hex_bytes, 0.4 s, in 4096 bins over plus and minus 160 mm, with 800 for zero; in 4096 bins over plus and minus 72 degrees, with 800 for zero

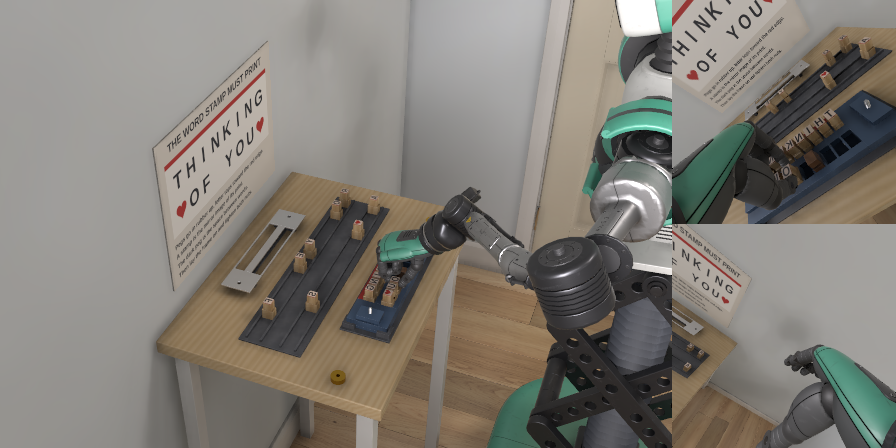R 243 661 1636, 0 100 0, -93 0 38, 96, tips 15 -12 123, 21 106 124, 4 106 125, -13 107 122, -28 104 102. L 108 1050 1224, -9 100 2, 91 9 -41, 3, tips 16 -34 124, 16 -60 125, 7 -45 63, -10 -43 56, -22 -42 51. Base. Camera 1939, 0 60 80, 100 0 0

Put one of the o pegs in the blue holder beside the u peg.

800800800800800800000800800800800800800800800800800800800800800800800800800800800800F4A7EA8928287ED775827800800800800800800800800800800800800
